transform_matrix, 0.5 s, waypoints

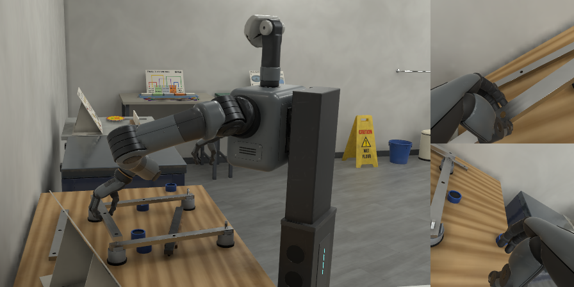R 499 -332 166, 0 0 -100, 95 30 0, 44, tips 17 17 123, 26 77 124, 6 77 124, -15 77 121. L 541 243 96, 6 -6 -100, -59 -81 2, 24, tips 17 -28 123, 26 -69 124, 6 -70 124, -15 -69 121. Base. Camera -602 1421 712, 50 -84 -22, -86 -52 3
right matrix: -0.301 0.954 0.002 0.499 0.954 0.301 -0.002 -0.332 -0.002 0.001 -1.000 0.166; gripper: 0.044; thumb: 0.017 0.017 0.123; index: 0.026 0.077 0.124; middle: 0.006 0.077 0.124; ring: -0.015 0.077 0.121
left matrix: 0.807 -0.588 0.062 0.541 -0.584 -0.809 -0.065 0.243 0.088 0.016 -0.996 0.096; gripper: 0.024; thumb: 0.017 -0.028 0.123; index: 0.026 -0.069 0.124; middle: 0.006 -0.070 0.124; ring: -0.015 -0.069 0.121
base: 0.000 0.000 0.000

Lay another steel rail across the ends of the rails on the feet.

right matrix: -0.301 0.954 0.002 0.498 0.954 0.301 -0.002 -0.333 -0.002 0.002 -1.000 0.166; gripper: 0.043; thumb: 0.017 0.016 0.123; ring: -0.016 0.077 0.121
left matrix: 0.807 -0.588 0.062 0.540 -0.584 -0.809 -0.065 0.242 0.088 0.016 -0.996 0.085; gripper: 0.009; thumb: 0.021 -0.055 0.112; index: 0.025 -0.052 0.119; middle: 0.006 -0.063 0.121; ring: -0.014 -0.064 0.120
